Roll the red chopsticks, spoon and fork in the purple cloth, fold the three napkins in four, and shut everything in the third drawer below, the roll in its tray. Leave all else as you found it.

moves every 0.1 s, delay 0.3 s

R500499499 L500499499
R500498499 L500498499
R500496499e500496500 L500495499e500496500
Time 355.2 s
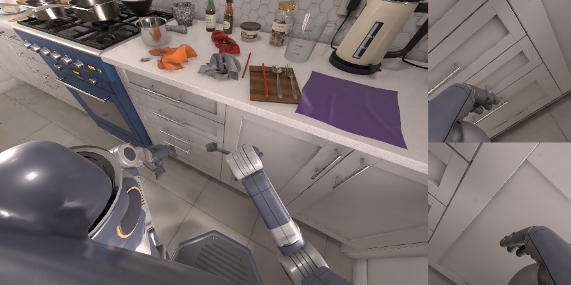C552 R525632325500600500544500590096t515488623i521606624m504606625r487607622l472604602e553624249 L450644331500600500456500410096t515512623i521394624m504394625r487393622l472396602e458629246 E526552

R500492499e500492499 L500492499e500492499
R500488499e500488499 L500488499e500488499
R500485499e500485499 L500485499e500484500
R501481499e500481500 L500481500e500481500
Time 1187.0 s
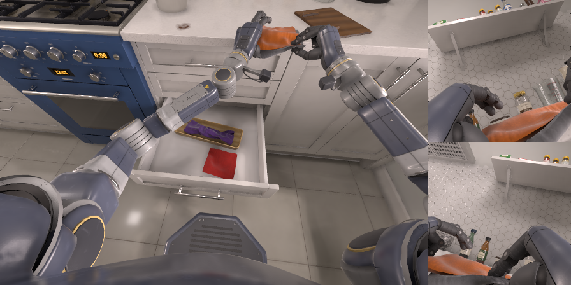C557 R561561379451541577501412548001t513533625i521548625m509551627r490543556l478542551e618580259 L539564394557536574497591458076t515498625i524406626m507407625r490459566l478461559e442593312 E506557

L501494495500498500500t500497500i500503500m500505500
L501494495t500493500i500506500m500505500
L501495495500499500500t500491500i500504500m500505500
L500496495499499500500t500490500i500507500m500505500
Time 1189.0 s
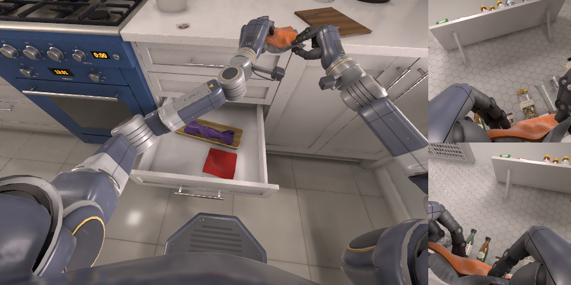C557 R561561379451541577501412548001t513533625i521548625m509551627r490543556l478542551e618580259 L541561387552540575498588453008t516465624i523443625m506441625r490460565l479461559e443590313 E506557

L499501498t500494500i500507499m500506500
Lt500493499i499507498m500507499
Lt500496499m500508499
Lt500489497i498506498m499505497r500500499l500500499
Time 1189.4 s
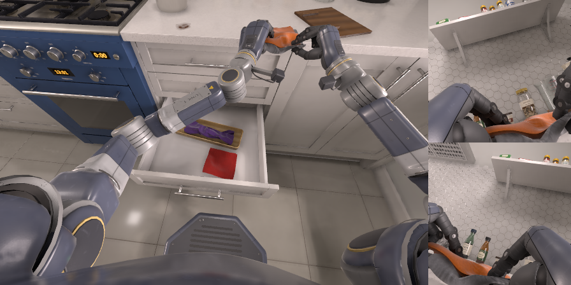C557 R561561379451541577501412548001t513533625i521548625m509551627r490543556l478542551e618580259 L541561386552540575499588453003t515464625i524447626m507445626r490460566l479461560e443591313 E506557

R499499500 Lt501481494i497509497m498509495r500500497l500500498
Lt502472490i496512495m498512493l501500497
Lt503471489i495513495m499513493r500500497
Lr500500497l501499497
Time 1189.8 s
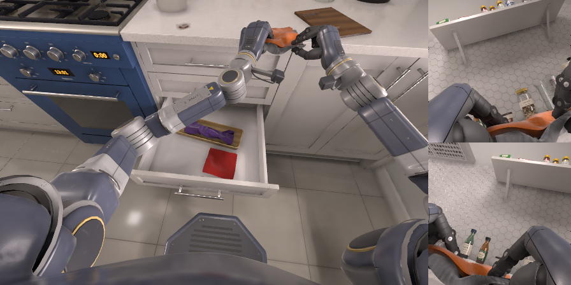C557 R561561379451541577501412548001t513533625i521548625m509551627r490543556l478542551e618580259 L541562386552540575499588453002t515465626i525450626m507448627r490460566l479461560e443591313 E506557

Li495514494r500500497
Lr500500497l500500498
R499499499 Lr500500497l500500498
Ll500500498
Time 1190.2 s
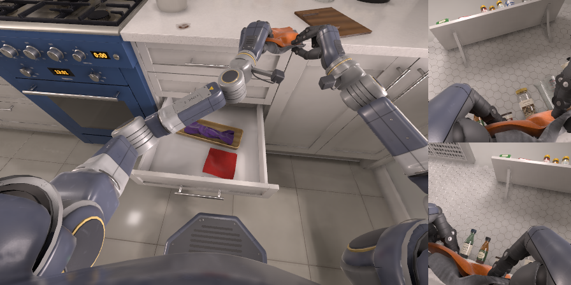C557 R561561379451541577501412548001t513533625i521548625m509551627r490543556l478542551e618580259 L541562386552540575499588453001t515464626i523449626m509448627r490460562l479460556e443591313 E506557

Lr500499498l500499498
Lr499499498l500499498
hold
Lr499499499l500499499
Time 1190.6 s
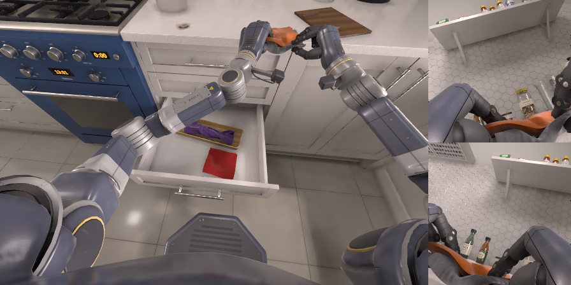C557 R561561379451541577501412548001t513533625i521548625m509551627r490543556l478542551e618580259 L541562386552540575499588453001t515464626i523449626m509448627r491460559l479460553e443591313 E506557

L498499499
L497499499r500498499
R499499499501500500500 L496499499
L495499499
R499499499 L494499500
L493499500500501500500
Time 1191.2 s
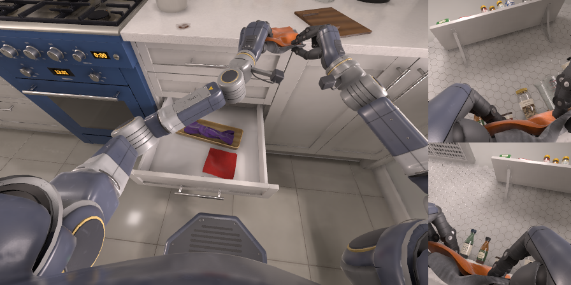C557 R561561379451541577501412548001t513533625i521548625m509551627r490543556l478542551e618580259 L541562386552540575499588453001t515464626i523449626m509448627r490458556l478458551e442591313 E506557

R499499499501501499500m496487493 L493499500
Rt504518494i501493497m497492495r500499502l500499501 L494499500
R499499500500501500500t503509498i502503500m497500497r500498506l501498505 L496499499
R500498501t502498500i502512501m498510498l501497506
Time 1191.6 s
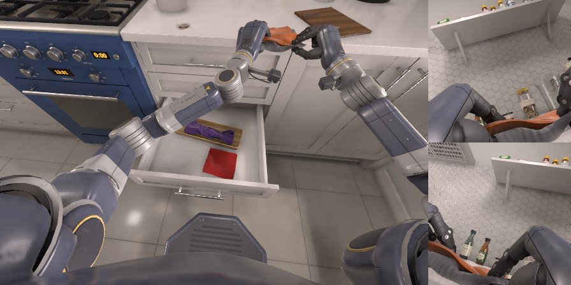C557 R561561379451541577501412547001t513533625i521548625m509551627r490543556l478542551e618580259 L539561386553540575498588453001t515464626i523449626m509448627r490457556l478458551e440592313 E506557

R499497501t501502500i500509500m499506499l501499507
R499497501t501492500i500516499m499513499r500500502
R499497501500501500500t500497500i500506500m500504500r500500502
R499497501t500490500i500511500m500510500r500500502l500500501
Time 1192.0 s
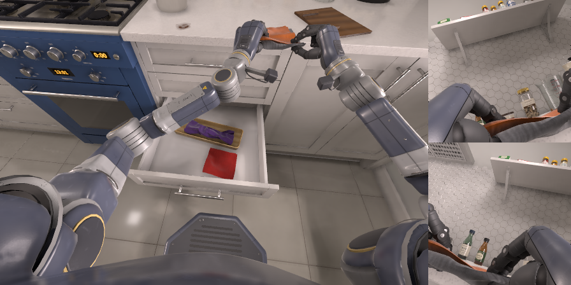C557 R561561379452540578502412547004t515535624i523553626m507555625r490541561l479539555e618581259 L537561386553540574498588453001t515464626i523449626m509448627r490457556l478458551e439592312 E506557

R498497501t500496500i500503501m500503501r500500502
R499497503t500493500i500506500m500507500
R499498504501501500500i500502500m500503500r500499501
R499499506t500496500i500503500m500503500r500499501
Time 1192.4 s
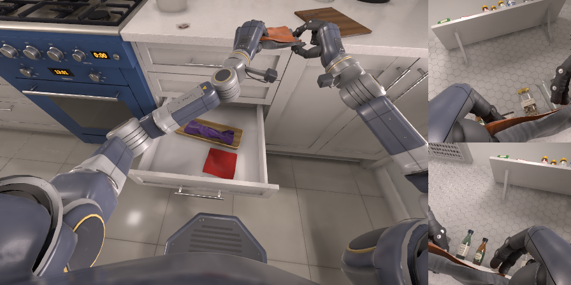C557 R562560380453540578502412547021t515529625i523566625m506565625r490541564l479539559e618581260 L537561386553540574498588453001t515464626i523449626m509448627r490457556l478458551e439592312 E506557

R499500508500501500500m500502500
R499499508
R499499507500501499500t500502500i500499500m500499500
R499499505t500508499i500496499m500496499
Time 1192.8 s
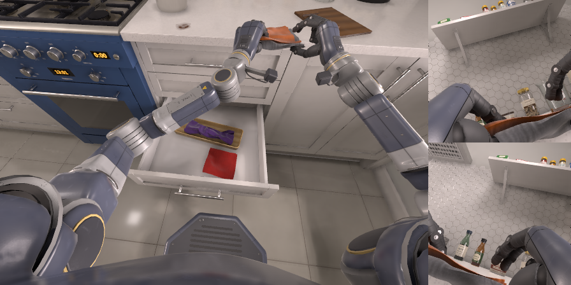C557 R562560383454540579503411546033t515523625i523571626m506571625r490541565l478539559e617581262 L537561386553540574498588453001t515464626i523449626m509448627r490457556l478458551e439592312 E506557

R499499503t500505500i500495500m500496500
Rt500504500i500495500m500495500
R499499499t500502500i500499500m500499500
R499500498t500510498i500496499m500496499r500500498l501500498
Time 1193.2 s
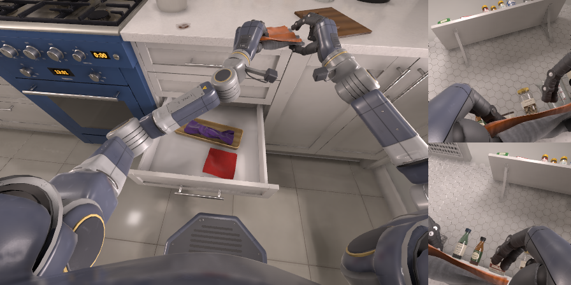C557 R562560386455541579502411546028t515526624i523569625m506570625r490540566l478539559e616581265 L537561386553540574498588453001t515464626i523449626m509448627r490457556l478458551e439592312 E506557

R499500497t500504500i500495500m500496500r500500501l501500500
R499500497t500502500i500496500r500500501
R499500498t499501501i500496501m500497501l500500501
R499501498t500503500i500496500m500496500
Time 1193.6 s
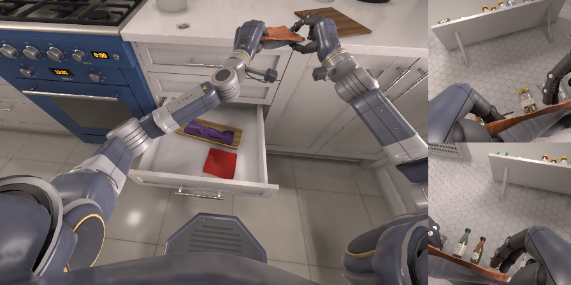C557 R562560386455540579502411546021t515530624i523566625m506567625r490540565l479539559e616581265 L537561386553540574498588453001t515464626i523449626m509448627r490457556l478458551e439592312 E506557

Ri500495500m500495500
R499500498t500504500m500495500
R499500498t500505499i500497499m500498499r500500499
R499501498t501512496i499494497m500495497r500500497l500500498
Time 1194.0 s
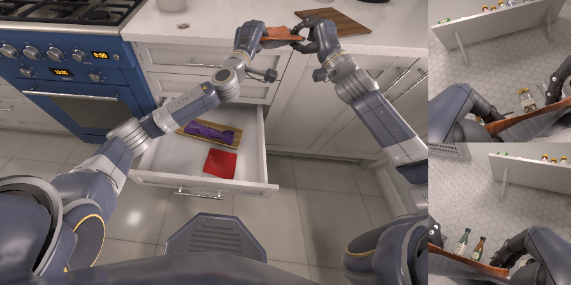C557 R562560386455540579502411546012t515533624i523560626m506562625r490540566l479539559e616581264 L537561386553540574498588453001t515464626i523449626m509448627r490457556l478458551e439592312 E506557

R498501498t500504500i500495500m500495500r501500500l501500500
Rt499498501i500497501m500496501r500500501l500500501
R499500499i500501500m500495500
Rm500493499
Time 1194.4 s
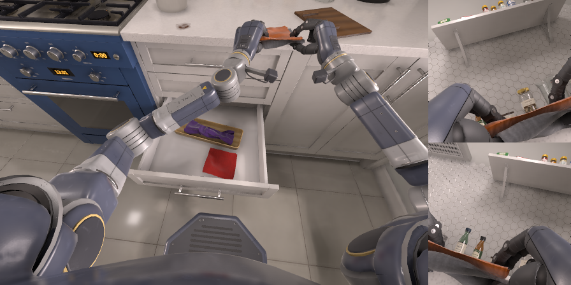C557 R562561385455540579502411546005t516537624i524557625m506558625r490540565l479539559e616582264 L537561386553540574498588453001t515464626i523449626m509448627r490457556l478458551e439592312 E506557

Rm500493499
Rt500501499m499493499
Rt501508498i500498499m499496498
Rt501517495i499494498m499493496r500500498l501500498
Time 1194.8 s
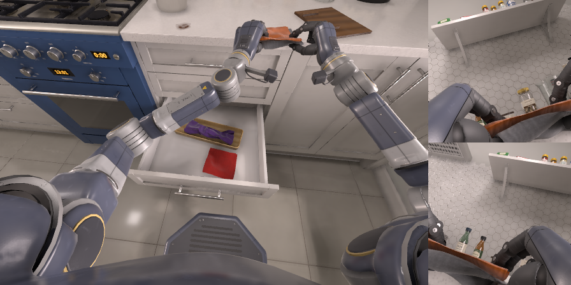C557 R562561385455540579502411546006t515534625i524557625m507554626r490540566l478539560e615582264 L537561386553540574498588453001t515464626i523449626m509448627r490457556l478458551e439592312 E506557

Rt502524492i498491497m499490494r500500497l501500497
Rt502524491i498491497m499488493r500500497
Rt500504499i500501500m499495498r500500502l500500501
Rt501512496i500497499m498491496r500500501l500500501
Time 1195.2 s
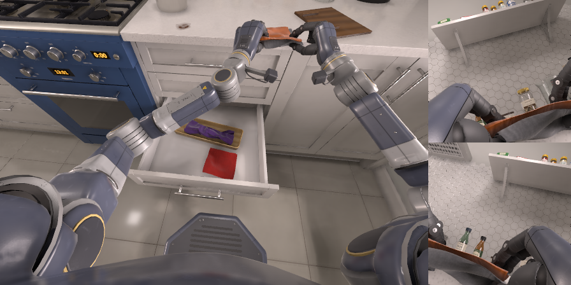C557 R562561385455540580502411546003t515536625i524555625m507553627r490540565l479539559e615582264 L537561386553540574498588453001t515464626i523449626m509448627r490457556l478458551e439592312 E506557

Rt502520493i499493498m497487494r500501498l500501498
Rt502524491i498491497m498486493r500500497
Rr500500497
Rm498485493r500500497l501501498
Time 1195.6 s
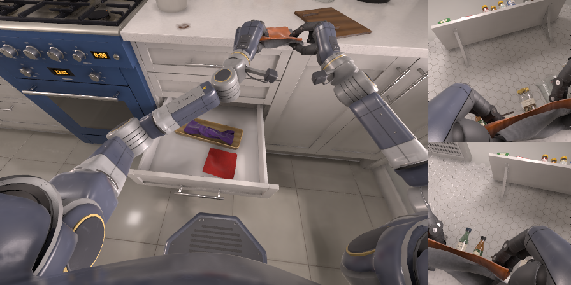C557 R562561385455540580502411546003t515536625i524556625m507554627r490540565l479539558e615582264 L537561386553540574498588453001t515464626i523449626m509448627r490457556l478458551e439592312 E506557

Ri498491496m498485492l501501498
Rr500501497l500501498
Rr500501497l500500498
Rl500500498
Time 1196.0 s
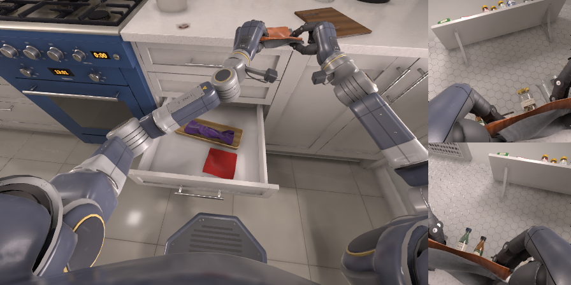C557 R561561385455540580502411546002t514537625i523555625m503553627r490541560l479541555e615582264 L537561386553540574498588453001t515464626i523449626m509448627r490457556l478458551e439592312 E506557

Rm504488494r500501498l500501498
hold
hold
Rr499501499
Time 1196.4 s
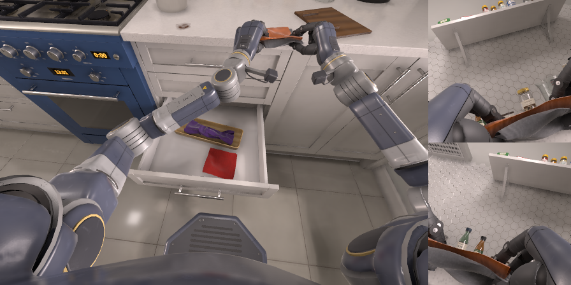C557 R561561385455540579502411546001t515537625i523555625m502551626r490541557l479541552e615582264 L537561386553540574498588453001t515464626i523448626m509448627r490457556l478458551e439592312 E506557

Rt500524490
Rm496487493
hold
hold
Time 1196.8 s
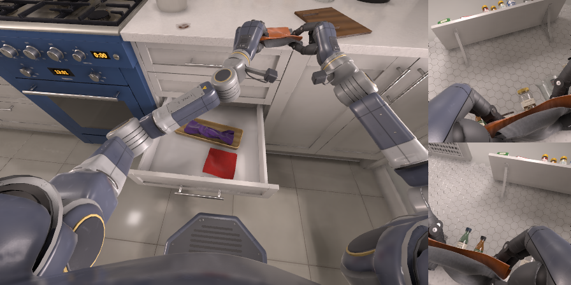C557 R562561385455540580502411546002t518537625i523555625m509551626r490543556l478542551e615582264 L537561386553540574498588453001t515464626i523448626m509448627r490457556l478458551e439592312 E506557

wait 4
Re501497500
hold
Re501496501
R499500499
Re502495501
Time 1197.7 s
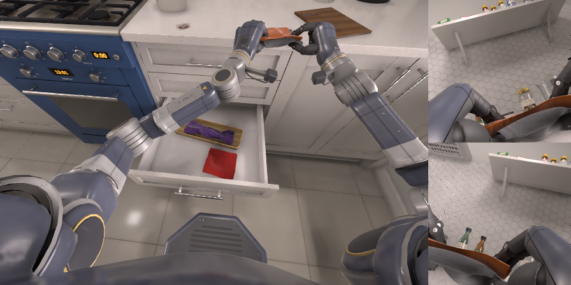C557 R561561385455540579503411546002t518537625i523556625m508551626r490543556l478542551e616582264 L537562386553540574498588453001t515464626i523449626m509448627r490457556l478458551e439592312 E506557

Re503493501
Re503492501
R499498498499500500500 L498498499499500500500
R499497498497500500500 L498497498497500500500
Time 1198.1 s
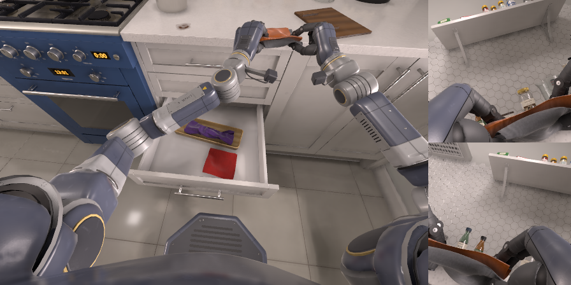C557 R562561385455540580502411546002t518537625i523556625m508551626r490543556l478542551e616581264 L537562386553541574498588453001t515464626i523449626m509448627r490457556l478458551e439592312 E506557

R498494497495500501500 L499494497495501500500
R498490495491500501500e499501502 L498490496492501501500e496481509
R499486494488500501500e498499504 L498486495488501501500e496474512
R498484492485500501500e501489506 L498484493485501501500e498471513
